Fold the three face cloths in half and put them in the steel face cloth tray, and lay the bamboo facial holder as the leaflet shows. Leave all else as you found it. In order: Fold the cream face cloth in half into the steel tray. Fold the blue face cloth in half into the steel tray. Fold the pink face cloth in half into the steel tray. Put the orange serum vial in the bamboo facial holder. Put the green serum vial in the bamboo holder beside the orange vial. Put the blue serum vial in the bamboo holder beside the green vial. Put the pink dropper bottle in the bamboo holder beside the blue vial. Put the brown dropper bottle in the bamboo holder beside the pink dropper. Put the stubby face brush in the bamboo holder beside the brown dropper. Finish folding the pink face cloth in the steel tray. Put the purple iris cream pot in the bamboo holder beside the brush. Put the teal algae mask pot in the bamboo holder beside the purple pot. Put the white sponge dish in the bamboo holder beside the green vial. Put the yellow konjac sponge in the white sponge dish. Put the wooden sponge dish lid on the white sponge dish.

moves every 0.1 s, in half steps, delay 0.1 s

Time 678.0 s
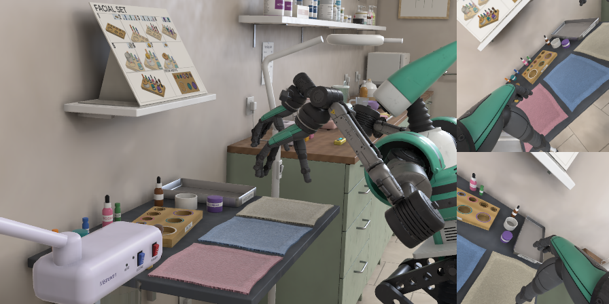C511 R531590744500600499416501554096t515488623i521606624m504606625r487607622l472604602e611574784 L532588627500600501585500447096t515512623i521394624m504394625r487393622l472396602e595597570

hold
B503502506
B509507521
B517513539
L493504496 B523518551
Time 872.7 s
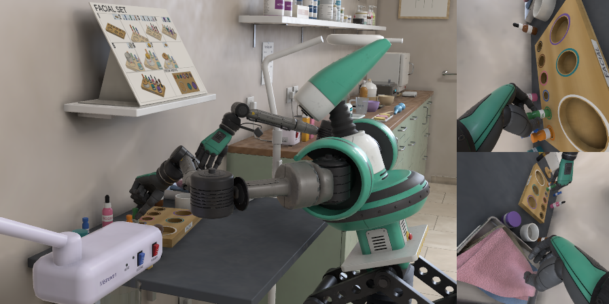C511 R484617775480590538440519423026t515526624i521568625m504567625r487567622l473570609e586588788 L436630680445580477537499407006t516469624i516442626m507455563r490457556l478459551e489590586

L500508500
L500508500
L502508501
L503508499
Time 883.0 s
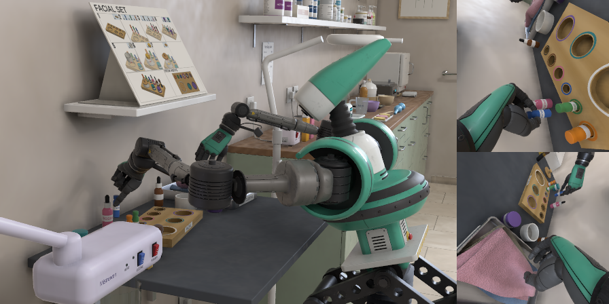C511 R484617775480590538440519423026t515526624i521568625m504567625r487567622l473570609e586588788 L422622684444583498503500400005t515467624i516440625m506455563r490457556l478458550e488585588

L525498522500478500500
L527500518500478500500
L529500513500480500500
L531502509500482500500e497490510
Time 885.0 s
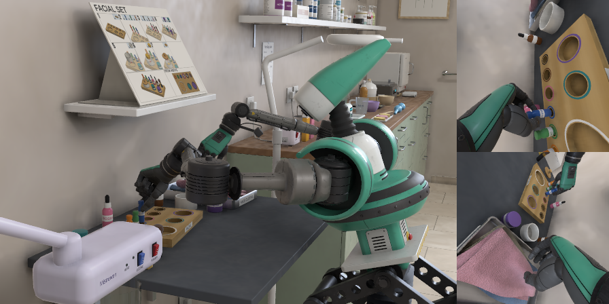C511 R484617775480590538440519423026t515526624i521568625m504567625r487567622l473570609e586588788 L438627690448583479537500407005t516467624i516440625m506455563r490457556l478458550e486584593

L501508498
L500508500
L500508500
L500508500502500501500
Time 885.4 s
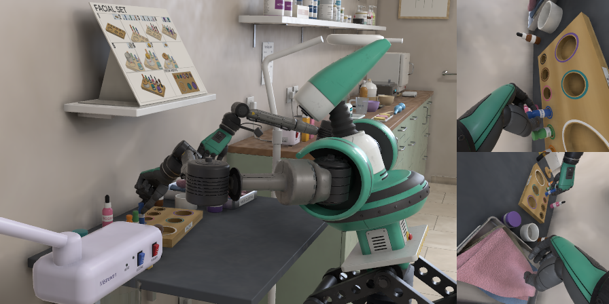C511 R484617775480590538440519423026t515526624i521568625m504567625r487567622l473570609e586588788 L438629690449583480537500407005t516467624i516440625m506455563r490457556l478458550e486585593

L500508500
L500508500
L502508501
L502510501
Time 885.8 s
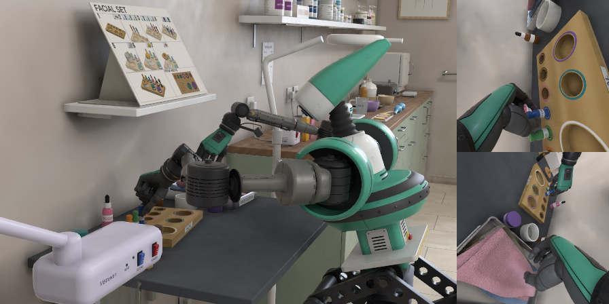C511 R484617775480590538440519423026t515526624i521568625m504567625r487567622l473570609e586588788 L438630690448583480537501407005t516467624i516440625m506455563r490457556l478458550e486586593

L500508500
L501508498
L500500500
L500498500
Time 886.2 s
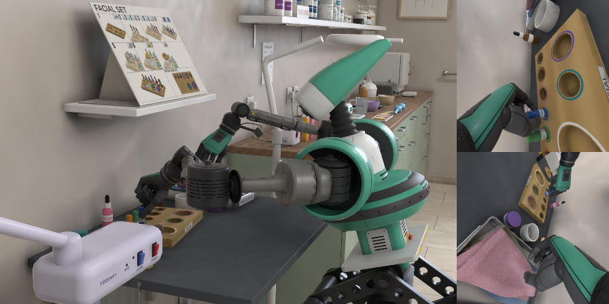C511 R484617775480590538440519423026t515526624i521568625m504567625r487567622l473570609e586588788 L438632690448583480537501407005t515467624i516440625m506455563r490457556l478458550e486587593

hold
hold
hold
hold
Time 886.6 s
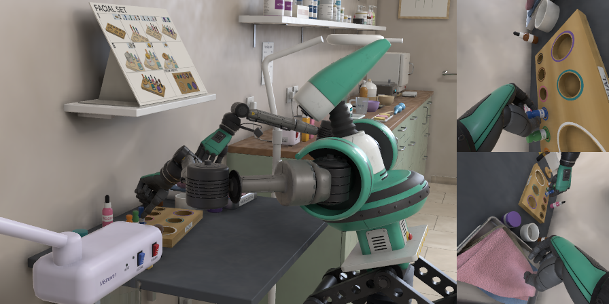C511 R484617775480590538440519423026t515526624i521568625m504567625r487567622l473570609e586588788 L438632690448583480537501407005t516467624i516440625m506455563r490457556l478458550e486587593

Lt501491498i501509498
Lt500498500i500502500
Lt500501500i500499500
Lt500501500
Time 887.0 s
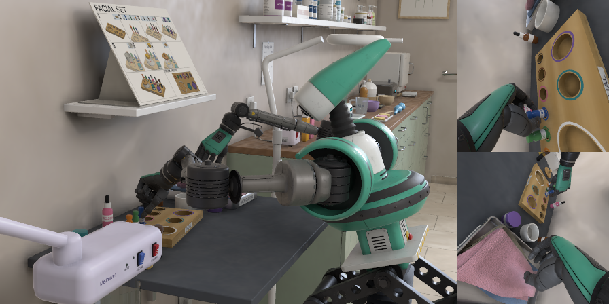C511 R484617775480590538440519423026t515526624i521568625m504567625r487567622l473570609e586588788 L438632690448583480537501407006t515468624i515439626m506455563r490457556l478458550e486587593

Lt500502499i500498499
Lt501502500i500498500
Lt500507500i499492500m500500502r500501502l500501501
Lm500502506r500503503l501502505
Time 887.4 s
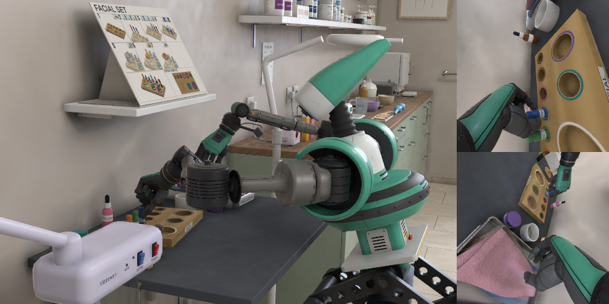C511 R484617775480590538440519423026t515526624i521568625m504567625r487567622l473570609e586588788 L438632690448583480537501407010t515470624i515437625m506455563r490457556l478458550e486587593

Li500494500m500501504r500502506l500501504
Lt500502500m500501506r500501504l501502504
Lm500500505r500500503l500501504
Lm500500506r500500502l501501504
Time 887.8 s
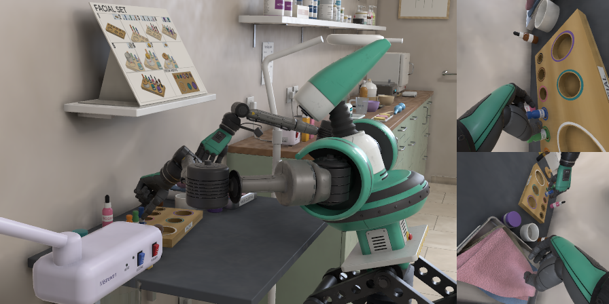C511 R484617775480590538440519423026t515526624i521568625m504567625r487567622l473570609e586588788 L438632690448583480537501407019t515476624i515429625m506456568r490460561l478460555e486587593

Lm500500502r500500502
Lm500500502r500500502
Lr500500502l500500501
Lr500500502
hold
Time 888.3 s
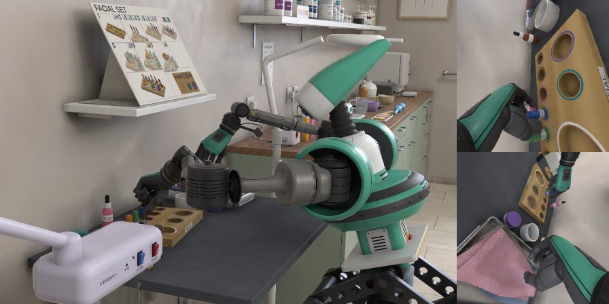C511 R484617775480590538440519423026t515526624i521568625m504567625r487567622l473570609e586588788 L438632690448583480537501407019t515477624i515429625m507457574r490460566l479461560e486587593

L501496498
L503490499
L506480501
L510476503
L511472501
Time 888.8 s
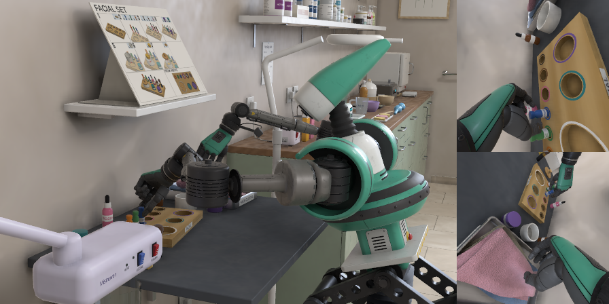C511 R484617775480590538440519423026t515526624i521568625m504567625r487567622l473570609e586588788 L439629690448583480537501407019t515477624i515429625m507457574r490460566l479461560e486586593

L508470502
L506468501
L504472502498502504500
L497476501497506505500
